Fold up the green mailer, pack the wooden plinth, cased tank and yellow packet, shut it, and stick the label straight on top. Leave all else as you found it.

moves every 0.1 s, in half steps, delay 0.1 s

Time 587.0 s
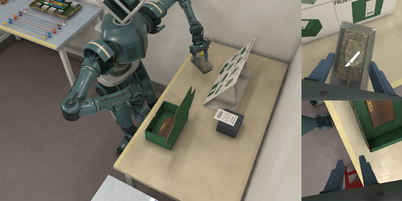C550 R475809473499600501579501439030e408744442 L571814583520590461412499453067e538742674

L421492391499532502500
L421492391499532502500
L421492391497532501500e590496382
L421492393497532501500e578496372
L421490393500534500500
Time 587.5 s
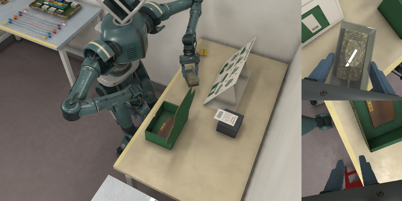C550 R475809473499600501579501439030e408744442 L551812554507590456402498480067e563742650

L419492392500534500500
L423492392499534502500
L428492389499532502500e518494350
L432492384499532502500
L439494380498532499500
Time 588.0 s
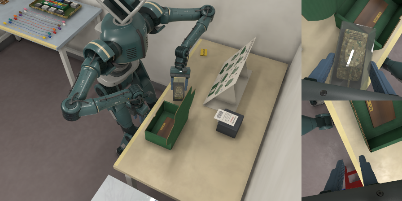C550 R475809473499600500579501439030e408744442 L533810524493590457401497510067e575742612

L448496379497532501500
L455498377497534501500
L458500375499532502500
L462516383500530500500e450520392
L467538397498526499500e449530408
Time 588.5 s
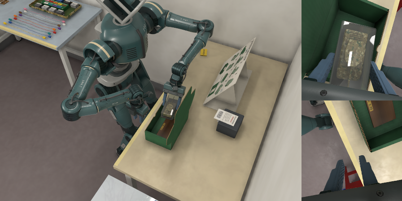C550 R475809473499600501579501439030e408744442 L520810491479590461408496539067e570744578

L482578438498516499500e459554443
L495610475e472568474
L503604497e483558495
L505578504498500499515e488542498
L505540504
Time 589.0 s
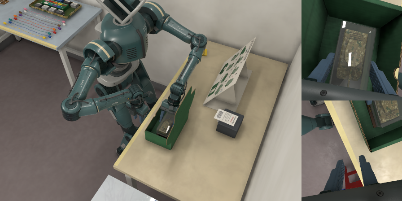C550 R475809473499600501579501439030e408744442 L517832480476590463412496548067e560756564

L503516503
hold
hold
hold
L500448500
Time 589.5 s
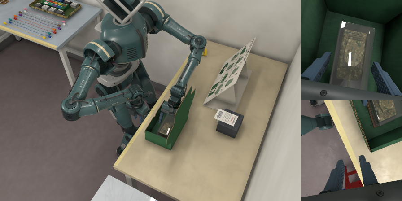C550 R475809473499600501579501439030e408744442 L517835481476590463412496548082e559759564

L502400507502500501500
L516394536503498499500
L530428570505496497500e543442556
L544466598508496496500e547458578
L552496615509496497497e544472592
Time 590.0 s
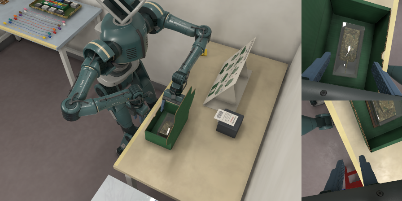C550 R475809473499600501579501439030e408744442 L521816490478591464411496546082e566748571

L554510622511494497497
L555512624511494497500
L556512623510494495500
L556514623510494495500e516484616
L553512624512494495500
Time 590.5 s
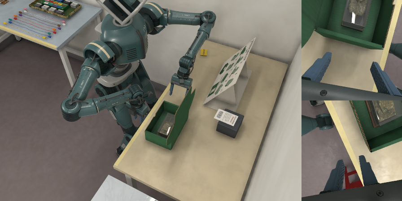C550 R475809473499600501579501439030e408745442 L534817522483594471409496541079e575743598

L554512622509494497500
L555514624509494497500
L554510622510494495500
L554510622512494495500
L554510622510494495497
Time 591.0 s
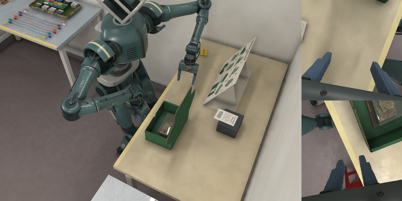C550 R475809473499600501579501439030e408744442 L548820557487597479406496535079e570741637

L554510622510494495500
L554510622510494495500
L554510620509494497500
L554510622509494497500
L554510622512494495500
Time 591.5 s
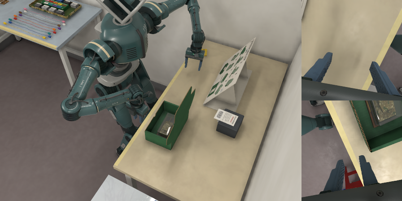C550 R475809473499600501579501439030e408744442 L560822587491598485405496530076e554742661

L554510620512494495500e420510561
L556510621510494495500e423516551
L554510620508494494497
L554510622510494495500
L554510620510494495500
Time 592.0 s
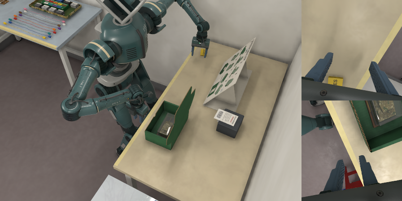C550 R475809473499600501579501439030e408744442 L574825622495600493403497524073e530744678

L554512620510494495500e466500514
L550520612510494495500e479506508
L536548579e503504499
L520570542505498497500e525504489
L507554517e525502489
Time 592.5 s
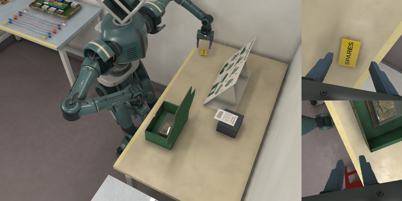C550 R475809473499600501579501439030e408744442 L583835646498600499402498520073e528745679

L503520505
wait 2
L501500498
hold
L501500498
L501500496
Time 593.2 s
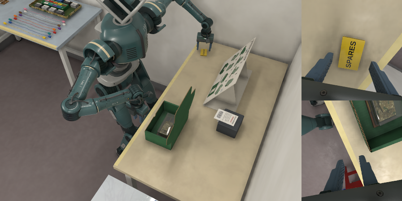C550 R475809473499600501579501439030e408744442 L584837647499600500402499520073e529745679

hold
hold
hold
L502508494500496500497
L502518488500492500500
L501524490500494500497
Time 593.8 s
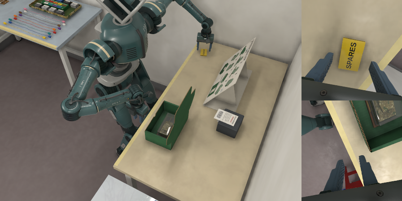C550 R475809473499600501579501439030e408744442 L584838646499600500402499519070e530745678

L501524496
L500516500500500500497
hold
L500500500500500500497
hold
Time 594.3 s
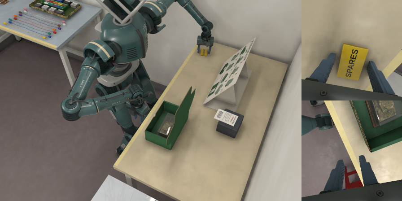C550 R475809473499600501579501439030e408744442 L584843645499600500401499516064e533744677

L500500500500500500497
hold
L500500500500500500497
hold
L500500500500500500497
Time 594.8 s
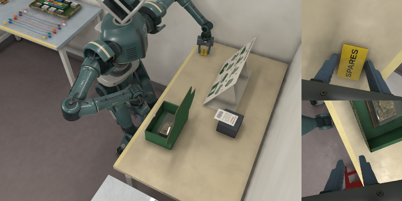C550 R475809473499600501579501439030e408744442 L584842645499600500401499516055e533744677

hold
L500500500500500500497
hold
L500500500500500500497
hold
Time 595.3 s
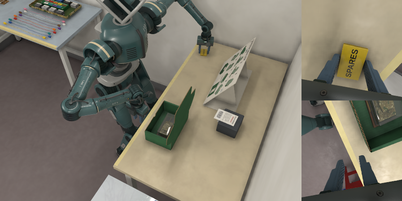C550 R475809473499600501579501439030e408744442 L584842645499600500401499516049e533744677

L500500500500500500497
hold
L500500500500500500497
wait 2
L500492500
L500456500
L500424500
L500438500
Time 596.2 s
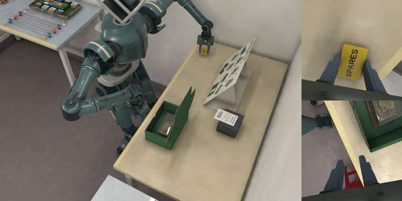C550 R475809473499600501579501439030e408744442 L584839645499600500401499516044e531744678

L500476500
hold
hold
hold
hold
B500499501
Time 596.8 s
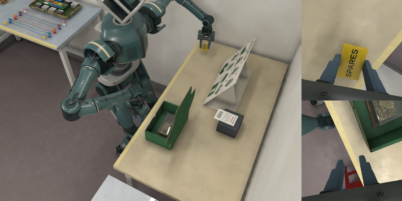C550 R475809473499600501579501439030e408744442 L584831645499600500401499516044e528744679

B499495502
B497490505
L498498499 B495484507
B493479510
B492474512
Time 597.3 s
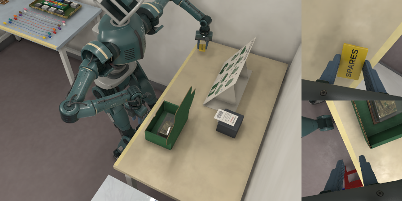C550 R473809471499600501580501440030e406744440 L579831644499600500401499515044e523744678

B492471514
B491467515
B490465517
B489463518
B489462518
